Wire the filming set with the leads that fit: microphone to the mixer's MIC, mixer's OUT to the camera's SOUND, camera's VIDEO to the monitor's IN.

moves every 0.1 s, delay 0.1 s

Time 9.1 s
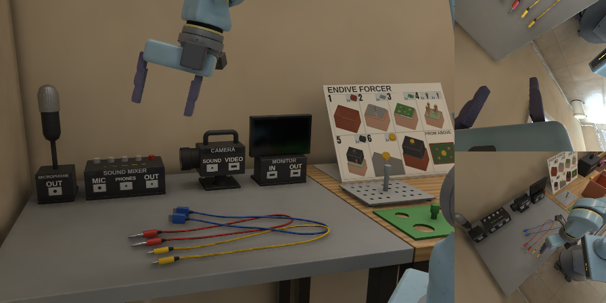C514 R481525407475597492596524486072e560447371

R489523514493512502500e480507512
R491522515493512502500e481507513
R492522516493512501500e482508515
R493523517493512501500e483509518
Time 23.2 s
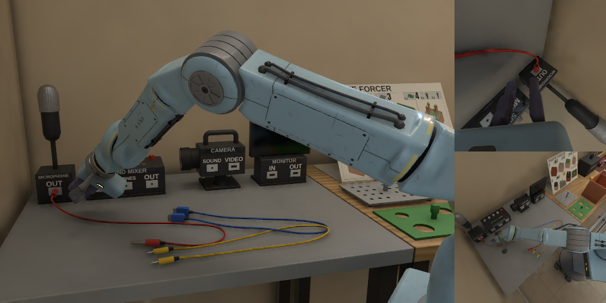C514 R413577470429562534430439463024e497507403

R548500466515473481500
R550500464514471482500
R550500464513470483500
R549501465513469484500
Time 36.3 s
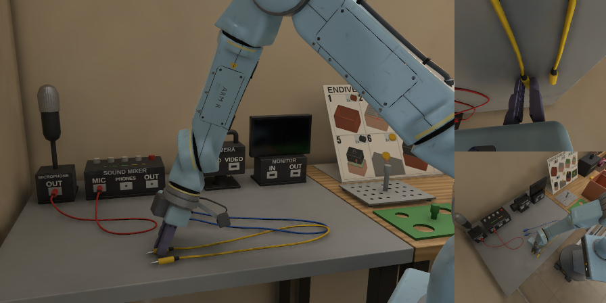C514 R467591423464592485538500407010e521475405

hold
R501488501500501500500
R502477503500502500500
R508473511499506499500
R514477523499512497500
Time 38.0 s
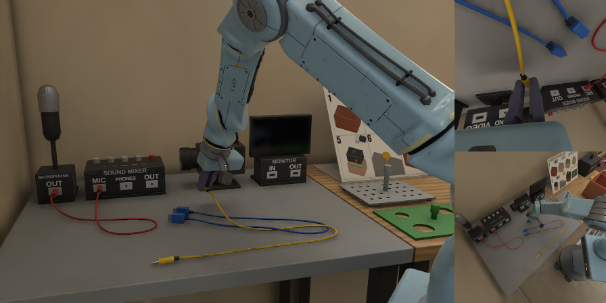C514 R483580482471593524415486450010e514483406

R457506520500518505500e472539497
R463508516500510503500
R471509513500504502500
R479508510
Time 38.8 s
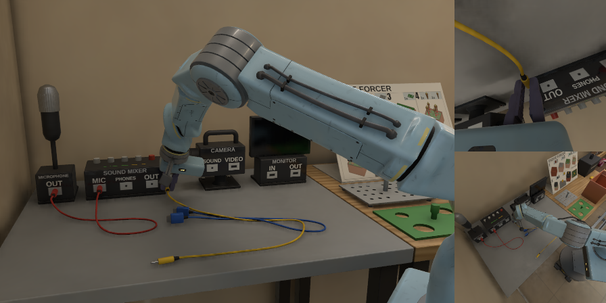C514 R460584495473591532405479477010e500506408

hold
R490500500501501500500
R481500501
R479501501
R483500503
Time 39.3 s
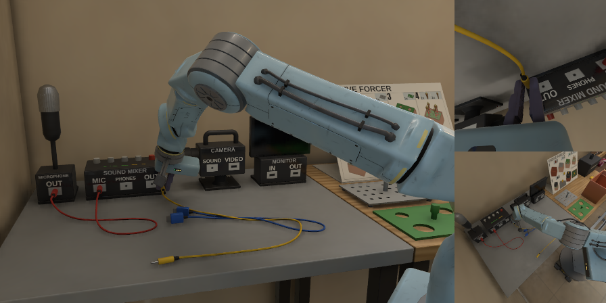C514 R456584495473590533405480478010e499509408

R489500504
R495500506501500501500
R498500507
R498499507500500500500
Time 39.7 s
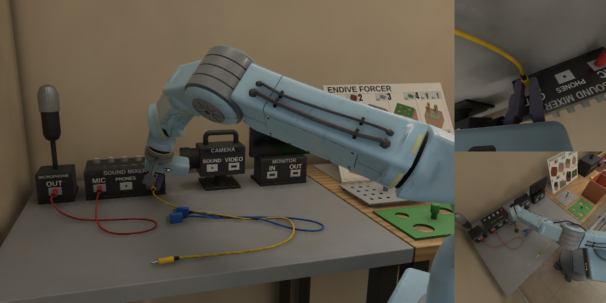C514 R451584497473590534405479478010e498513410

hold
R500500502
hold
hold
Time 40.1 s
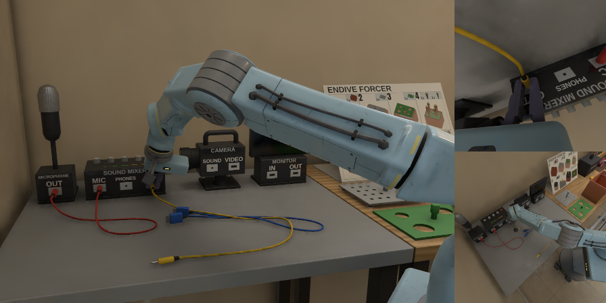C514 R450584498473590533405479478010e498514411

R501500506
R501500511
R501500513
R501500514
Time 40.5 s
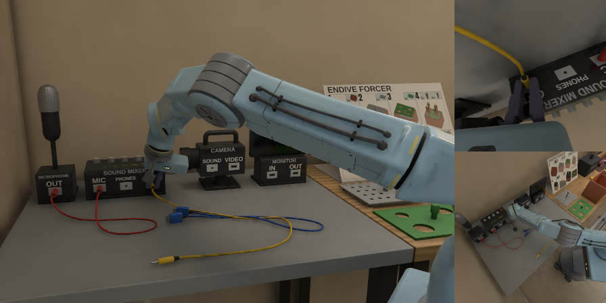C514 R450584500472590533405479477010e499515413

R501500512
hold
hold
R501500505
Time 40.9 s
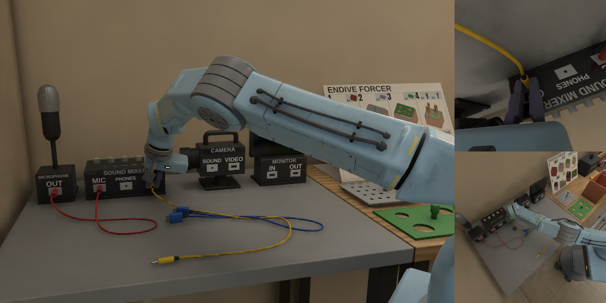C514 R450584500473591531405479477010e499517415

R500500499
R501500498
hold
hold
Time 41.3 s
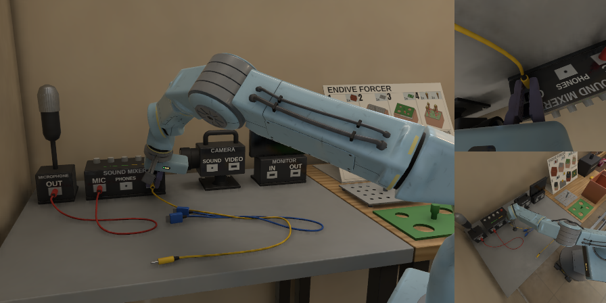C514 R450584500472590534405479477010e499516413

R501500499500501500511
R500499499
hold
hold
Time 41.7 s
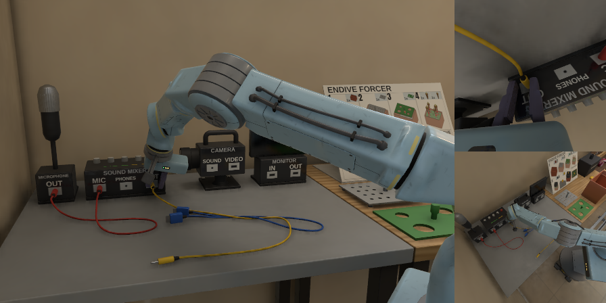C514 R449584500472590534405479478021e499515413

hold
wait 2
R502492496
R505482491500499499500e500485489
R509476483500494498500e502475483
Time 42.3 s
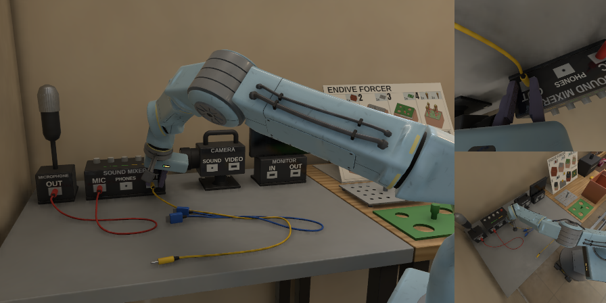C514 R450582499473590534405479478021e498514412

R512479474500488497500
R515487460500478494500
R516497447500468492500
R517502442501463492500
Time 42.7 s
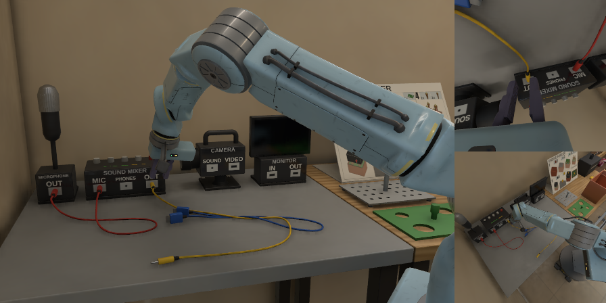C514 R456574484471592527412486454021e501500403

R517503441501461493500
R517502439501460494500e524464487
R517502440501460496500
R517502440501460498500
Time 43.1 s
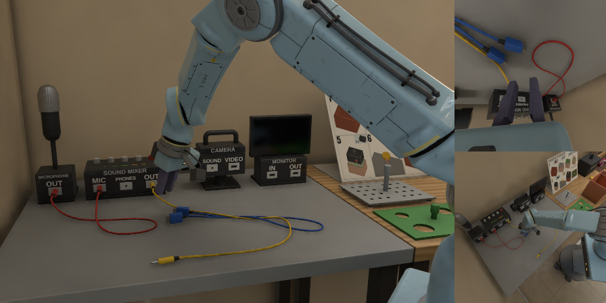C514 R463575458469594510452494413021e511481396

R517502440501460500500
R517501440502461502500
R516502443502462504500e525480500
R515502448502465505500
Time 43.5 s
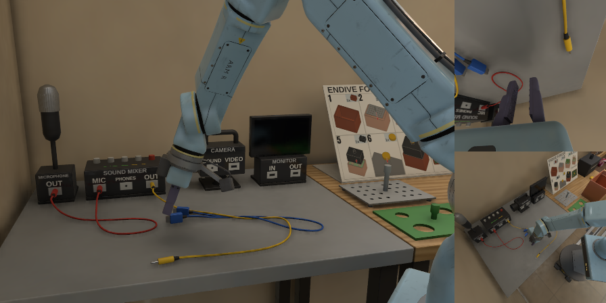C514 R470576432466594493510497401021e524469395

R512505455501470505500
R507512471501481503500
R501517487500492501500
R499513496
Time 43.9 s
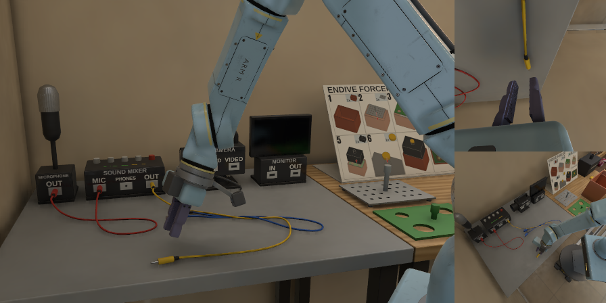C514 R475580415466592482546500411021e530465397

hold
hold
R499500500
hold
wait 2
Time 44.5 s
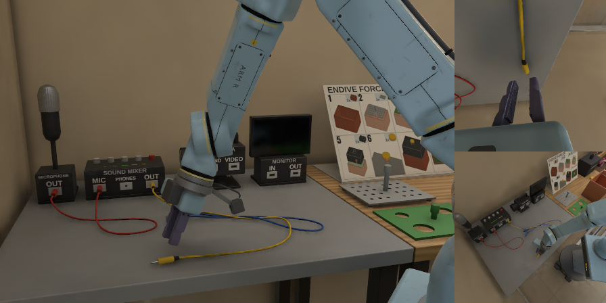C514 R474582415466592482547500412021e529466398

R496506498500503500500
R493513496500507501500
R493515496500507501500
R496514498500505500500
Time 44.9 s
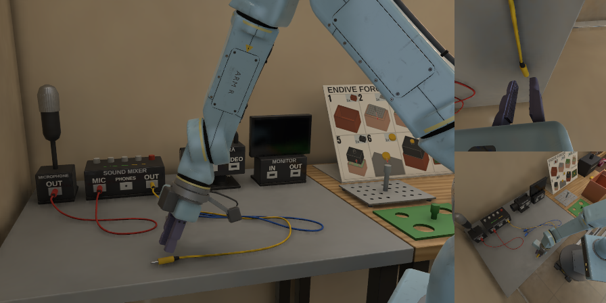C514 R472586413464592484541500409021e527468399

R497513499
R499511500
R500507501
R499502502
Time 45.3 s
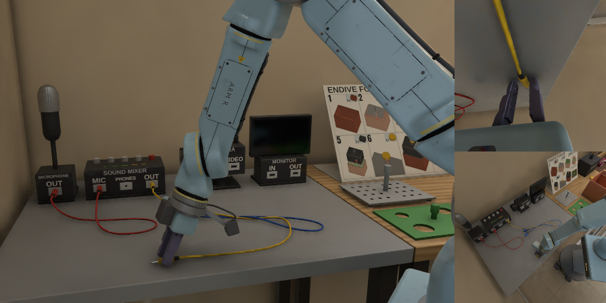C514 R471591413464592485538500408021e524472402

hold
hold
hold
R500500500500500500479
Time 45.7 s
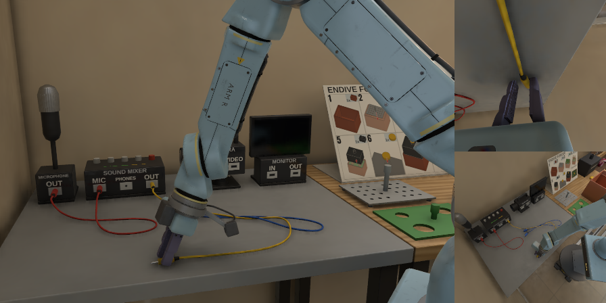C514 R471591413464592485538500408021e524472403

hold
hold
hold
hold
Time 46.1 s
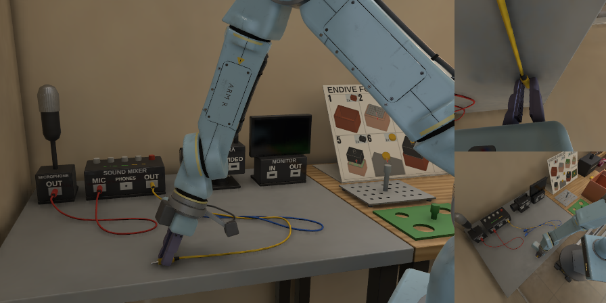C514 R471591413464592485538500408010e524472403

hold
hold
hold
R500488501500501500500
R500475503500503499500
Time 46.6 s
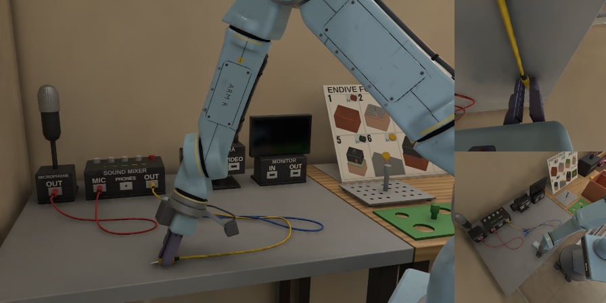C514 R471591413464592485538500408010e524472403

R501470513500509498500
R502474526499517496500
R504482542498527495500e495498483
R504489553498534494500
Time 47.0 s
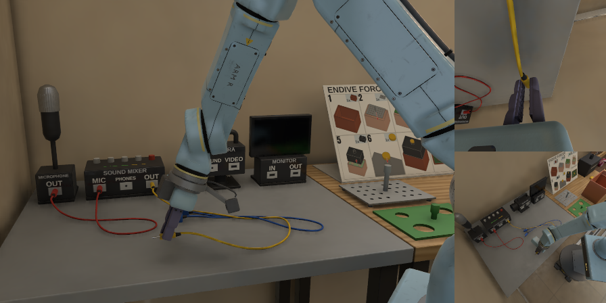C514 R472580420465593490524498403010e527466395

R504492560499539494500
R504492562500541496500
R504492562500542499500
R505492562500542501500
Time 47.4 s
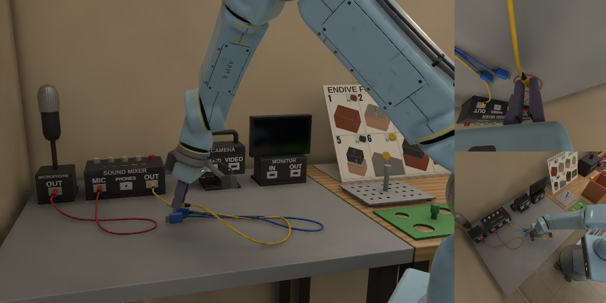C514 R474575445471595506468497405010e520471391

R505491562501542502500e475526503
R504492561502540504500e474530505
R503493555503536505500
R504493551503532506500
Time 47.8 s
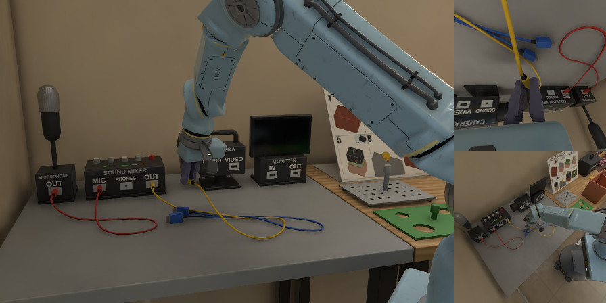C514 R476571472477594524418495442010e510482393

R503496544502523505500
R502500540502514503500
R501502533501507502500
R500502525
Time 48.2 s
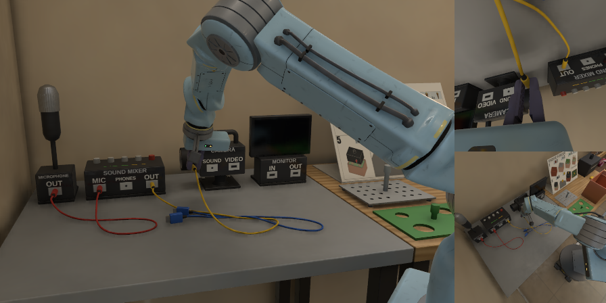C514 R477569492482592535404491475010e504493401

R500501514
hold
hold
hold
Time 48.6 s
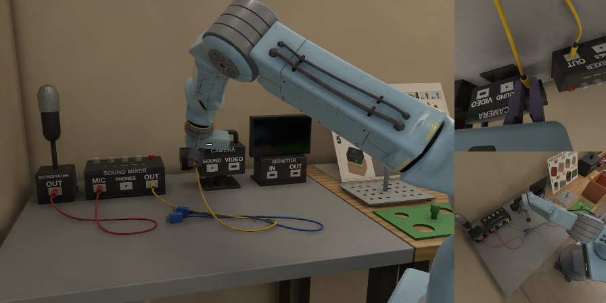C514 R477570499482592535403490477010e505496407

hold
R508504504500501500500
R516508508
R521510510
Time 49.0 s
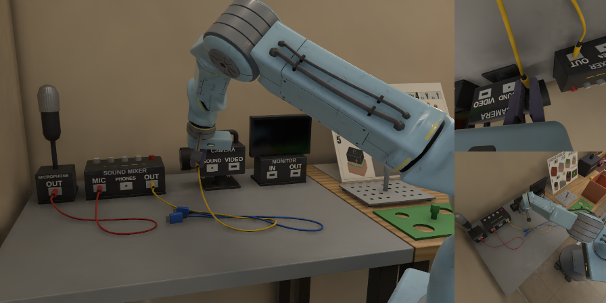C514 R480571500482592536403490478010e505496407

R521510510
R519509510501500500500e504502510
R513507508
R507504506
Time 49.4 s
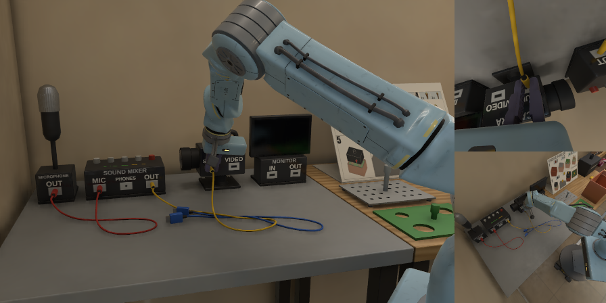C514 R488575505482591536403490478010e508495412

R502501507
R499501507
R499501507
R499500504
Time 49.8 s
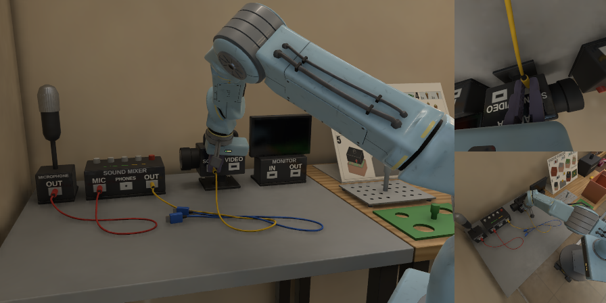C514 R489576508482591536403490478010e509497415

hold
hold
R499499506
R499499510
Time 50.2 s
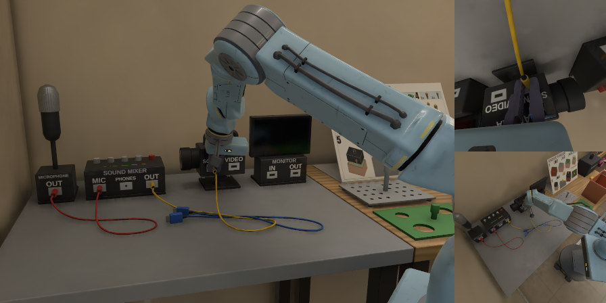C514 R489576508482592536403490478010e509498416

R499499512
R500500512
R500499510
hold
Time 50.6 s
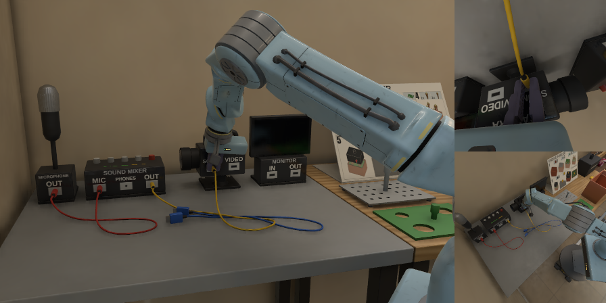C514 R488576510482592534403490477010e509500418

hold
R500500504
R500500499
hold
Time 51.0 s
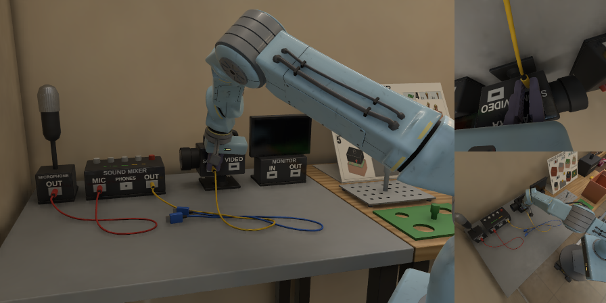C514 R488576510482592535403490477010e509499418

R501500499
hold
hold
R500500499500500500511
hold
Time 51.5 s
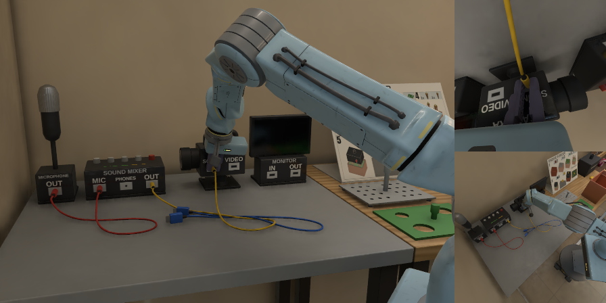C514 R488576510482591536403490477010e509499417

R499499499
hold
hold
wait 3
R502490496
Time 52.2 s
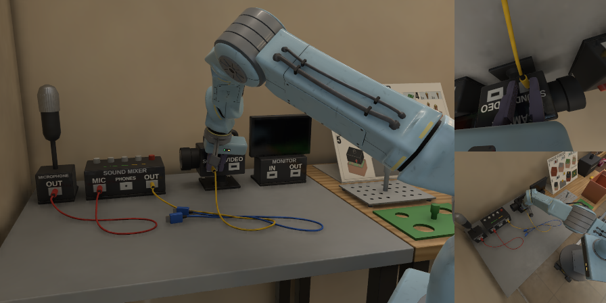C514 R488576510482591536403490477021e509499417

R503481491499499499500
R501478481496491497500
R497483474493482494500
R491493467489471491500
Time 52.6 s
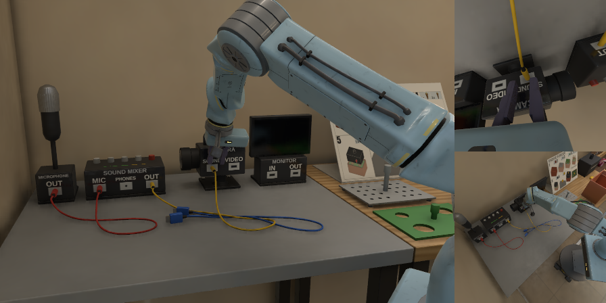C514 R489570506482593533404491472021e511493414

R485504464486463491500e507495506
R483509462484459493500
R483509461484458496500
R484508462484459501500
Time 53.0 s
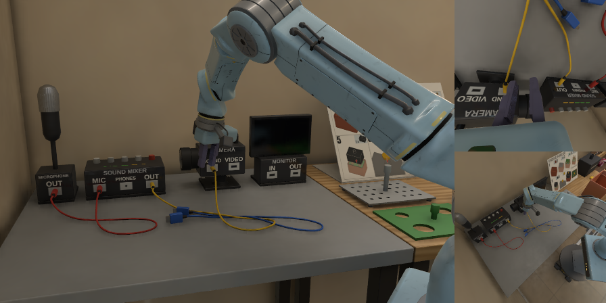C514 R483570490484599505430492430021e514489416

R484507463483459504500
R483506463483460508500
R483507462483461511500e504513518
R484507463483463514500e502516517
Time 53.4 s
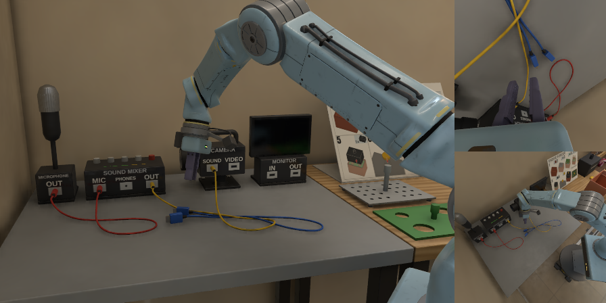C514 R476573474486595471484469406021e519491423

R485509466484467514500
R490514476489479510500
R494519485494491506500
R498513493498497503500
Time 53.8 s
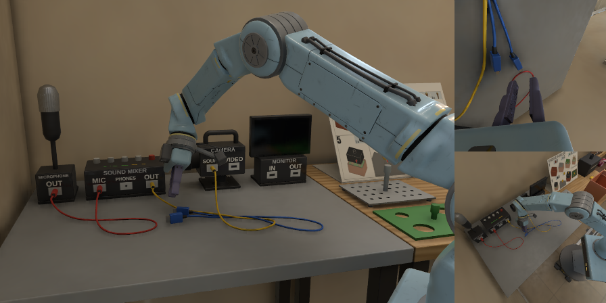C514 R470577459490583445534451420021e519498430

R500504498
hold
hold
hold
R502500502505505499500
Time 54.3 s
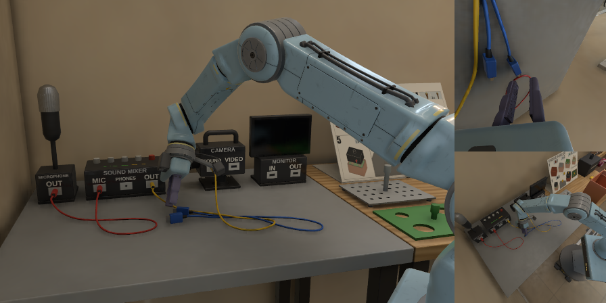C514 R469580458489582443537450422021e519499430

R505501505512511499500
R508500508518516501500e498471471
R510500512522520502500e498468465
R510499512523523503500e502468466
